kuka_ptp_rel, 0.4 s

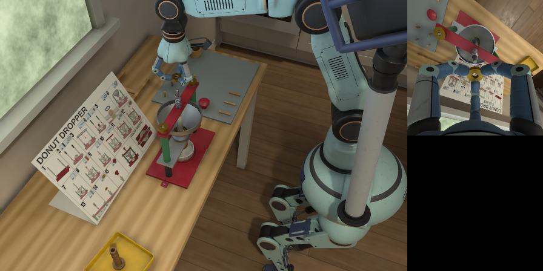R joints -12 12 79 -2 79 -77, 479 97 358, 0 0 -100, 1 100 0, 24, tips 0 -20 131, 17 9 132, -17 10 132. Torso joints 229. Base. Camera 86 862 1120, 24 -60 -77, -93 -37 0

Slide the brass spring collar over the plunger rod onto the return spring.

PTP_REL {A1 0.05, A2 0.36, A3 2.81, A4 -0.01, A5 -3.16, A6 0.04}
GRIP(9.6)
